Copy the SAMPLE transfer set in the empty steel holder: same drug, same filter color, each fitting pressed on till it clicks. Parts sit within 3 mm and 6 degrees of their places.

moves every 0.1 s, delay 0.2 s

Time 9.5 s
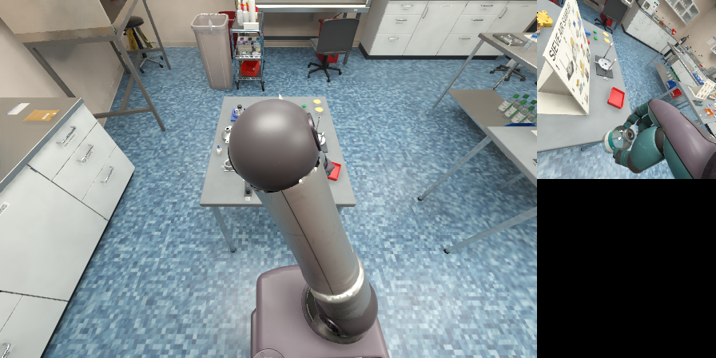C553 R544657369500600500559500580022t516522624i516572625m506545562r490543556l478542551e502541292

Rt500515496i501484496 B506556484
B507559483
B507562482
B508565481
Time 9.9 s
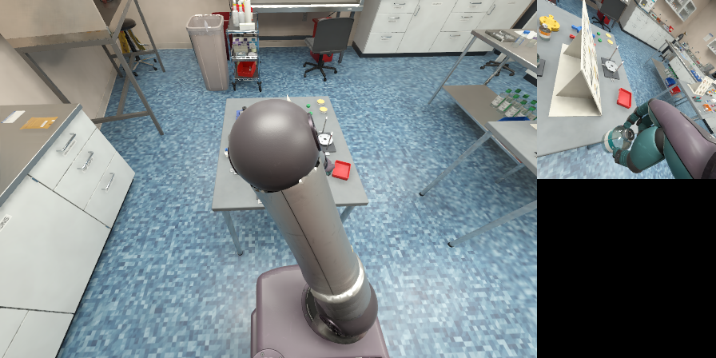C553 R544657369500600500559500580022t516522624i516572625m506545562r490543556l478542551e502541292

B508567481
B508568481
R501499499 B508569480
B509570480
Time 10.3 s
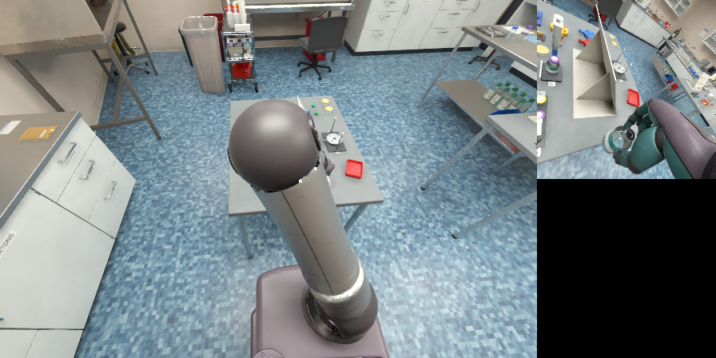C553 R544657369500600500559500580023t516521624i515572625m506545562r490543556l478542551e502541292

B509571480
B509571480
B509571479
B508570479
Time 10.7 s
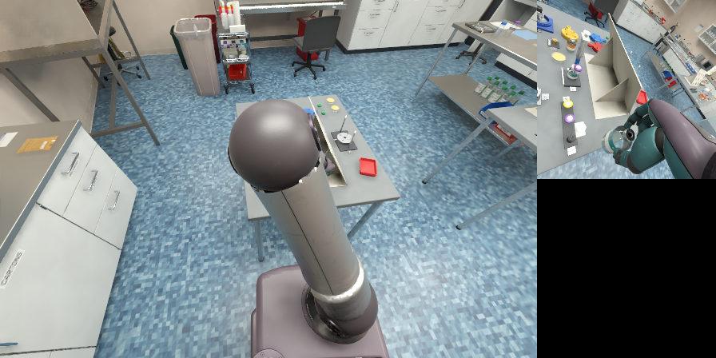C553 R544657369500600500559500580023t516521624i515572625m506545562r490543556l478542551e502541292

B508569480
B508567481
B508566481
B508564482
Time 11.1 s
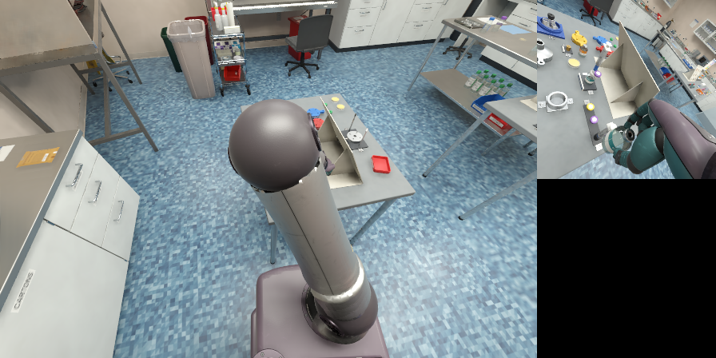C553 R545657369500600500559500580023t516521624i515572625m506545562r490543556l478542551e502541292

B508561483
R501499499 B507558483
B506555484
B506552485
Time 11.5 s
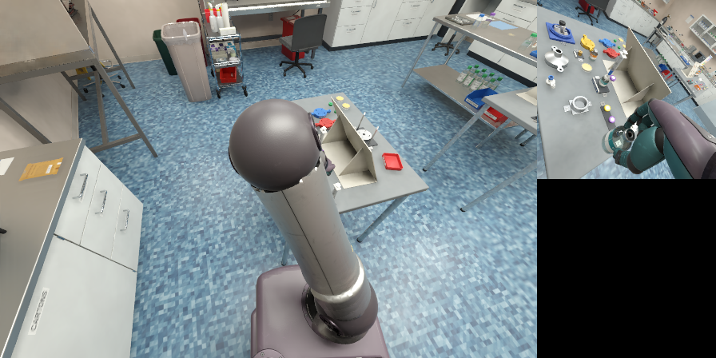C553 R545657369500600500559500580023t516521624i515572625m506545562r490543556l478542551e503541292

Rt500516497 B505548486
B505543487
B505539489
B504535490
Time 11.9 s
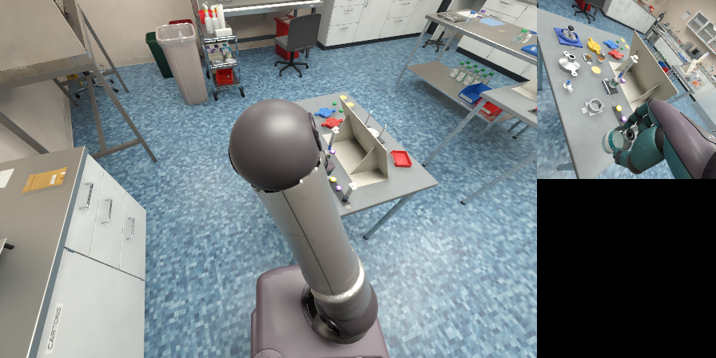C553 R545657369500600500559500580023t516521624i515572625m506545562r490543556l478542551e503541292

B503530492
B503525493
B502520494
B501515495
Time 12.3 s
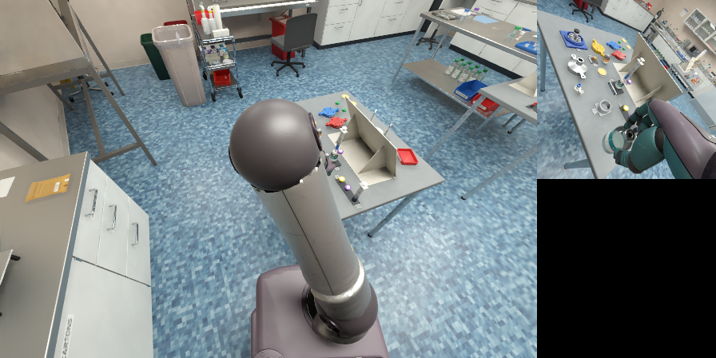C553 R545657369500600500559500580023t515521624i515572625m506545562r490543556l478542551e503541292

B501509497
B501504499
hold
hold
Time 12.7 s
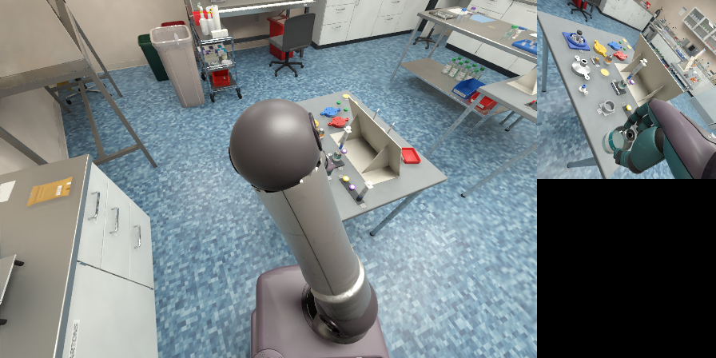C553 R545657369500600500559500580023t515521624i515572625m506545562r490543556l478542551e503541292

hold
hold
R505505505
R511511512500499500500
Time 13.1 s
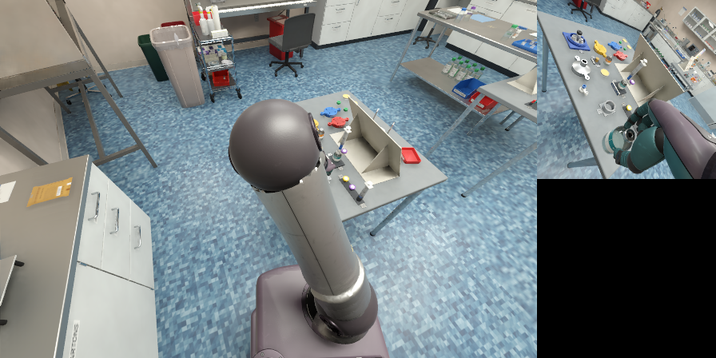C553 R544657369500600500559500580023t515521624i515572625m506545562r490543556l478542551e502541292

R517518522500498500500
R522524530500497501500
R527530537501496501500
R531534542501496501500
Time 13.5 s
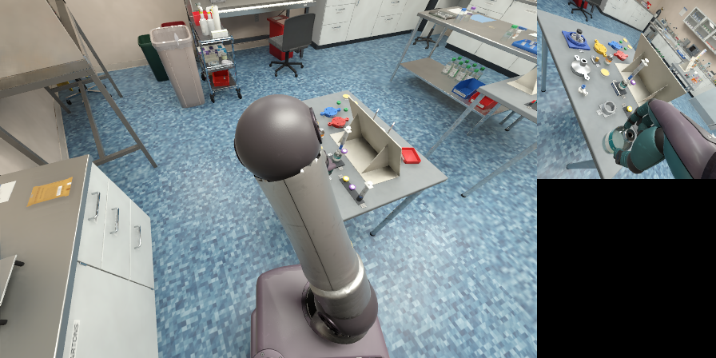C553 R547660373501600500559500581023t515521624i515572625m506545562r490543556l478542551e504542298

R533537545501496500500
R533538546501496500500
R533539546501495500500
R533539546501495501500
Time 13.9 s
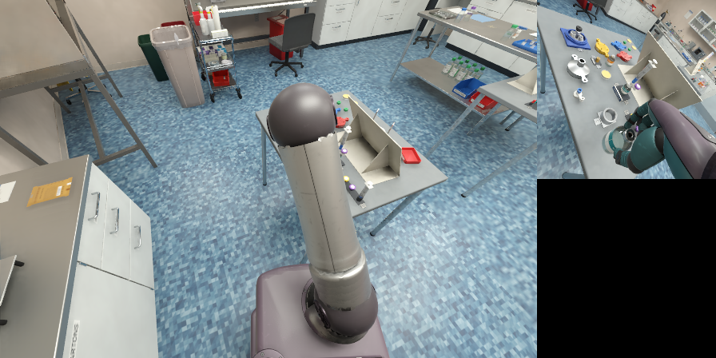C553 R556671386500600500555500583023t515521624i515572625m506545562r490543556l478542551e514549315

R532538544501495501500
R529536540501496501500
R523532531
R516527522501498500500
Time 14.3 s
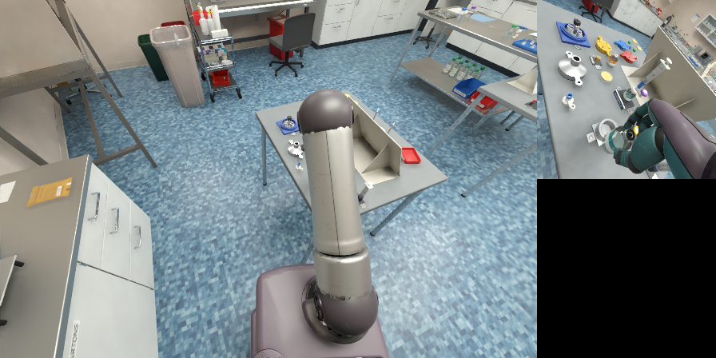C553 R566684401500600500551500586023t515521624i515572625m506545562r490543556l478542551e529561331

R509518512
R504509505
hold
hold
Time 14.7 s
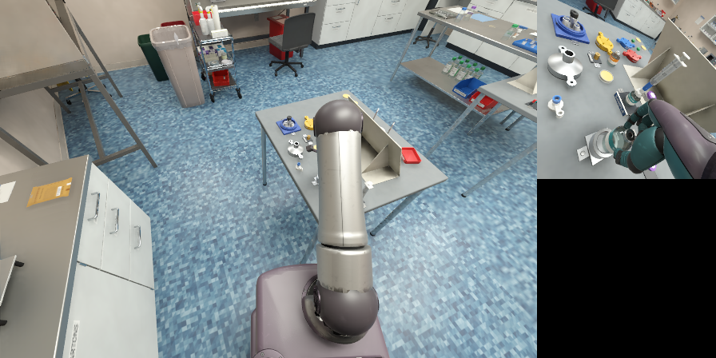C553 R572694410499600500548500588023t515521624i515572625m506545562r490543556l478542551e537571338

hold
R500501500
R500503500
R500505500
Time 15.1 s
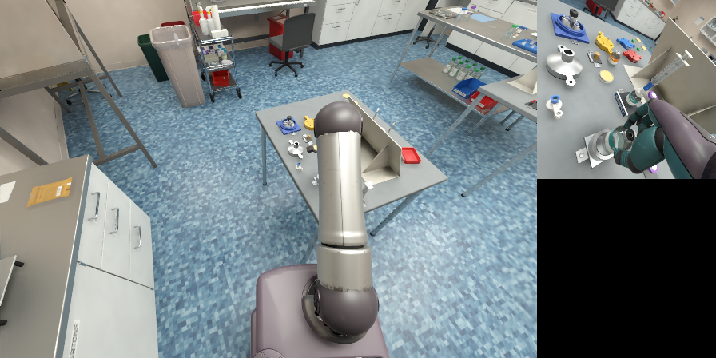C553 R573695410499600501548500588023t515521624i515572625m506545562r490543556l478542551e538572338

R500506500
R500506500
R499506500
R499506500
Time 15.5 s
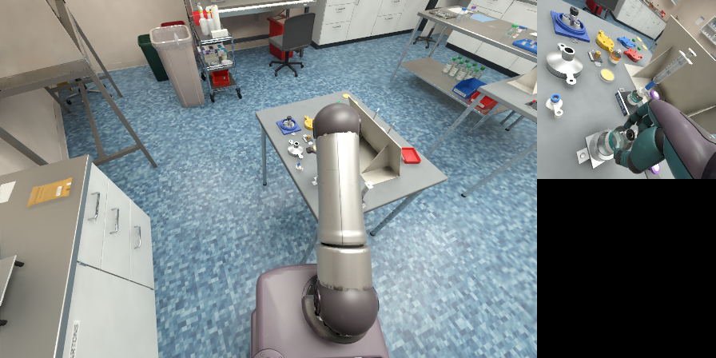C553 R573697411499600501548500588023t515521624i515572625m506545562r490543556l478542551e537573339

R500506500
R500507499
R501507499
R500507499
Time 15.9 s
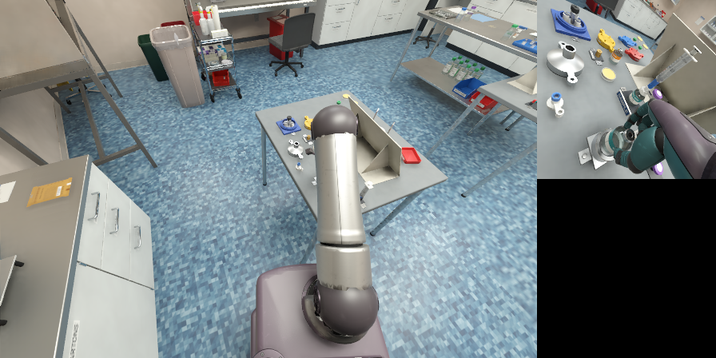C553 R572699411499600501548500588023t515521624i515572625m506545562r490543556l478542551e537575340

R500506499
R500507499
R501507499
R501507499
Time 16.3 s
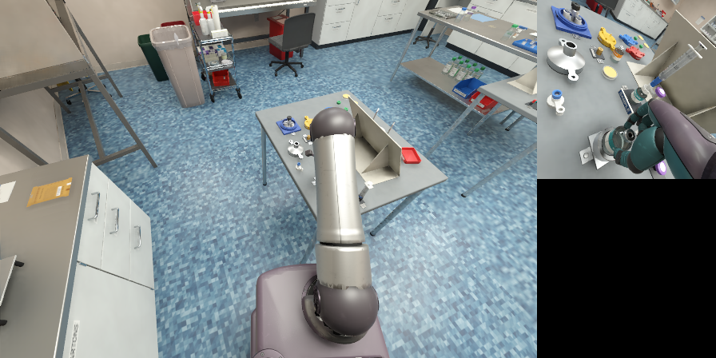C553 R572702411499600501548500588023t515521624i515572625m506545562r490543556l478542551e537577341

R501506499
R500506499
R500506499
R500507499
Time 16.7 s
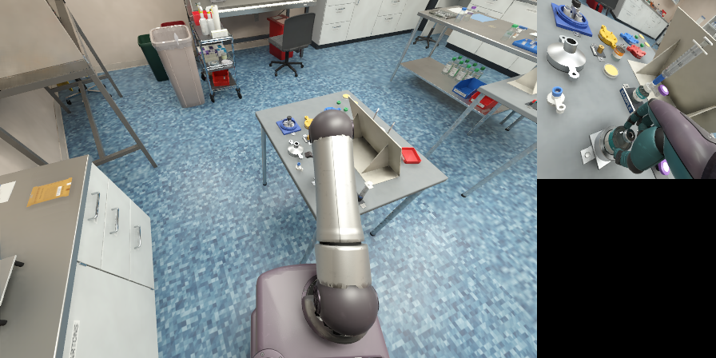C553 R573704411499600501548500588023t515521624i515572625m506545562r490543556l478542551e537579342

R501507499
R501507499
hold
R500499499
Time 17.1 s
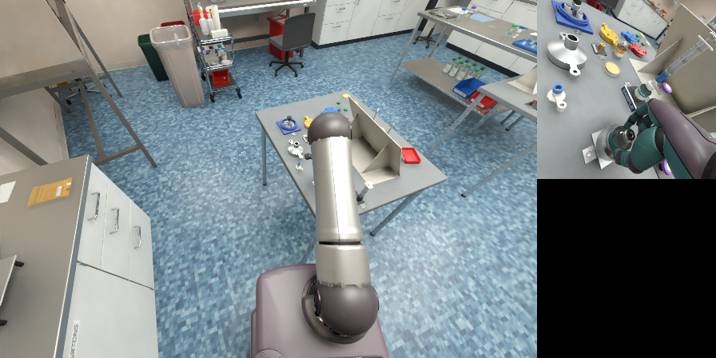C553 R572707411499600501548500588023t515521624i515572625m506545562r490543556l478542551e536581343

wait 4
R501499499
Rt500514497i502487497
Rt500506499i501495499
Rt500499500i500501500
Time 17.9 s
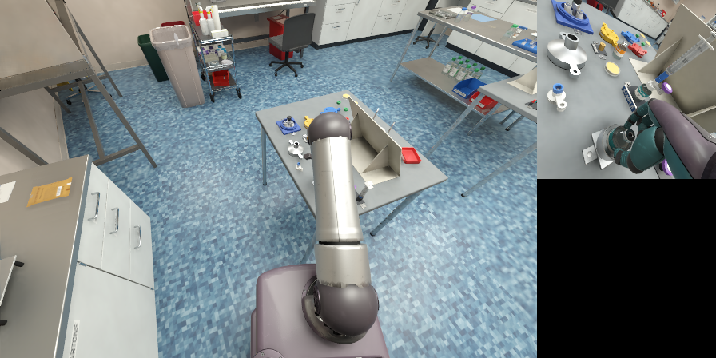C553 R572707411499600501548500588023t515521624i515572625m506545562r490543556l478542551e536582343

Rt500497500i499503500
Rt500496500i499504500
R501500499500500501500t500494500i500507500m500499504r500498504l500499503
Ri500505500m500498507r500499503
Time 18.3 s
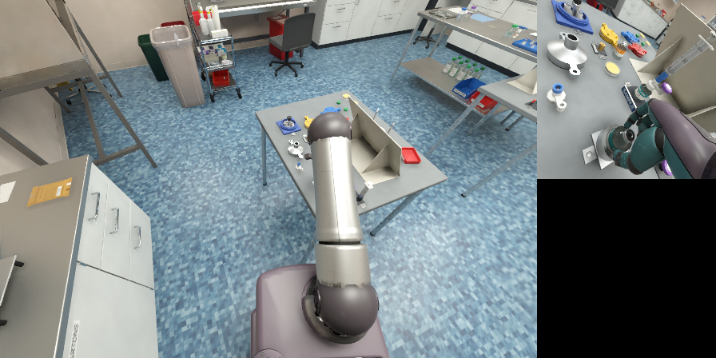C553 R573707411499600501548500588027t515518624i515574625m506545562r490543556l478542551e536582343

Rm500498507r500498507l501498506
Rt500499500m500500506l500499504
Rm500500505r500500504l500500503
Rr500500502l500500502
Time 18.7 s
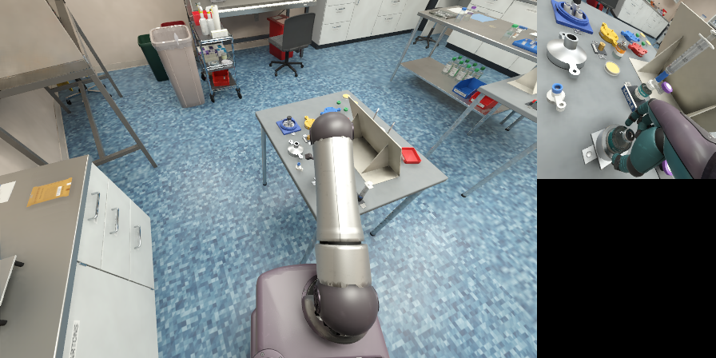C553 R573707411499600501548500588033t514513624i515580625m506543570r490541562l478540556e538582343

R500499499m500500502r500500502
hold
Rl501500501
hold
hold
Rr500499501
R499499499
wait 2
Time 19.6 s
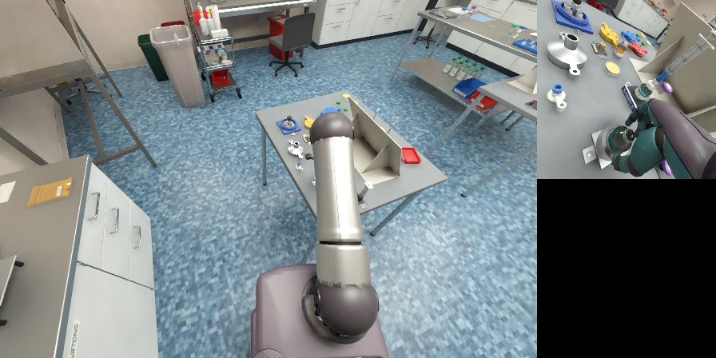C553 R573707411499600501548500588034t514513624i515580625m506543574r490540566l479540559e538581343

hold
R501490499t500504500i500497500
R500481499i500495500
R495472503500501500500t501506500i501495500m500500499r500500499
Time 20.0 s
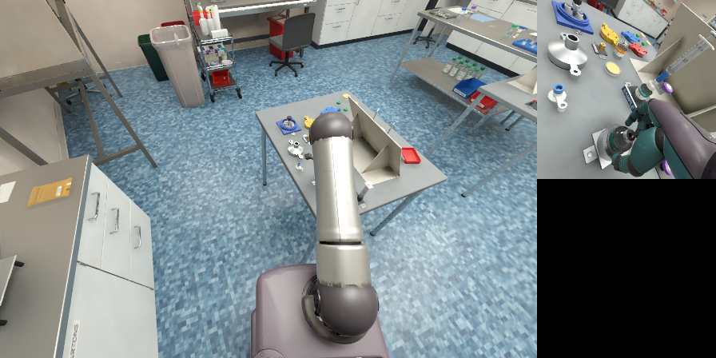C553 R572707411499600501548500588034t514513624i515580625m506543574r490540566l479540559e537581343

R488470508500503500500i500496500m500500501
R475478518500507500500t500504500i500496500m500500501
R463489526500510500500t500504500i500496500
R454499532500512499500t500504500i500496500
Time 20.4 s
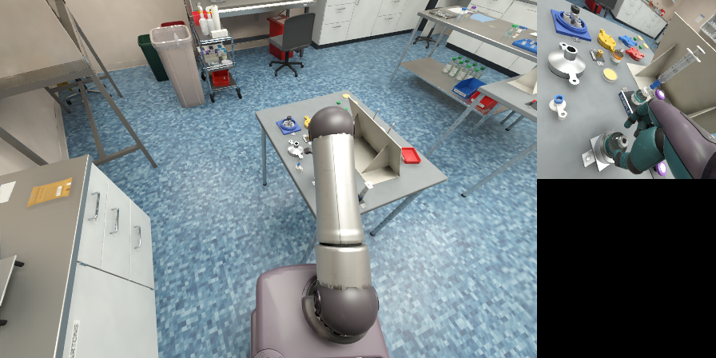C553 R570699413499600501550500587025t515519624i515574625m506543574r490540566l479540559e536576341

R452505534500513499500t500502500i500499500
R454507532500512499500t501508499i501493499m500500498r500501499l500500499
R458508529500511500500t500502500i500498500m500500499r500501500l500499501
R465507524500509500500t500508499i500493499m500500498r500500499l500500499
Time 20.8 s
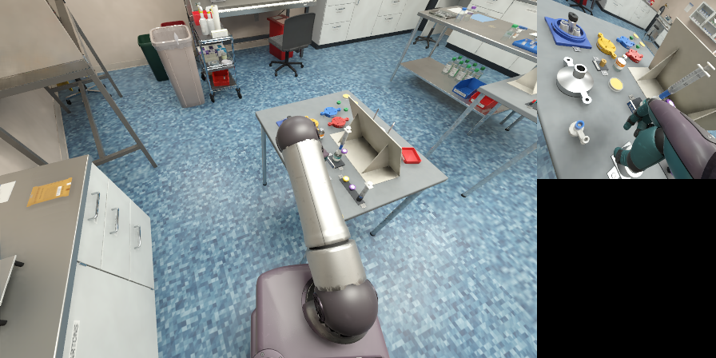C553 R556698423499600500561500579019t515523624i515571625m506543574r490540566l479540559e518583341

R472506519500507500500t499498501i499502501m500500501r500500501l500500501
R482504512500505500500t499497500
hold
R498501501500501500500t500498500
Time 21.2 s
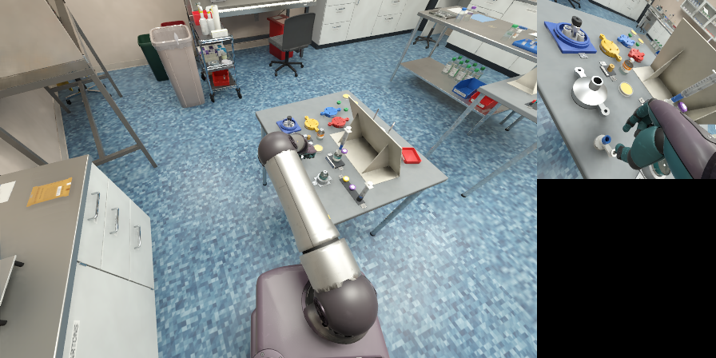C553 R545701431499600500569500573013t515527624i515567625m506543573r490540565l479539559e507595342

hold
hold
R501499499
hold
hold
R502499499
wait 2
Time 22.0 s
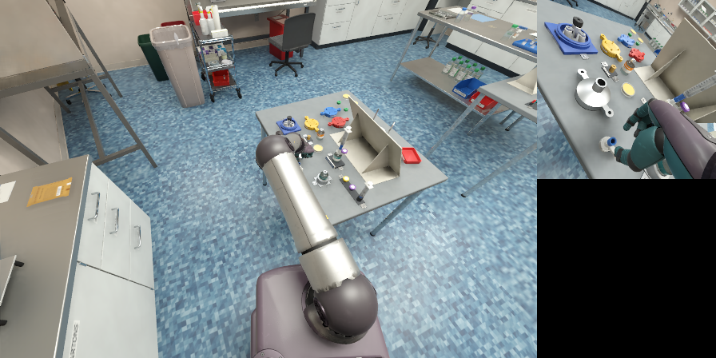C553 R543701432499600500570500572017t515524624i515569626m506543574r490540566l479539560e505597342

R502507500
R501516500500500499500
R501526500
R501531500
